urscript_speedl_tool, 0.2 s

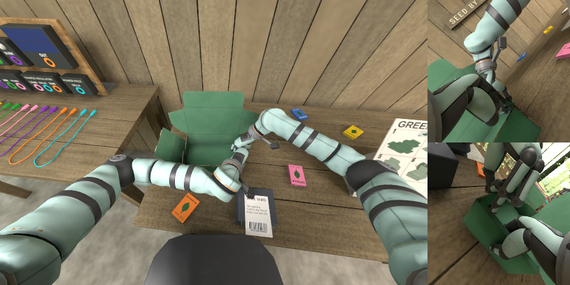R 116 523 344, 6 100 1, -100 6 -7, 3, tips 15 32 103, 18 48 103, 5 48 102. L 110 472 286, 20 89 41, -38 46 -80, 0, tips 18 -37 68, 14 -42 105, 5 -37 62. Base. Head 0 44. Camera 559, 0 79 61, 100 0 0

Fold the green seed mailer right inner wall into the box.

speedl(in_tool([0.001, 0.003, 0.008, 0.00, 0.00, 0.00]), a=5) # right
rq_move(254) # right
set_thumb([-0.006, -0.053, 0.033]) # right
set_index([0.005, 0.039, 0.030]) # right
set_middle([-0.004, 0.026, 0.019]) # right
speedl(in_tool([0.000, 0.000, 0.000, 0.00, 0.00, 0.00]), a=5) # left
rq_move(255) # left
set_thumb([0.000, 0.000, 0.000]) # left
set_index([-0.001, 0.005, -0.004]) # left
set_middle([0.000, 0.000, 0.000]) # left
set_base([0.000, 0.000, 0.00])
set_head([0.00, 0.00])
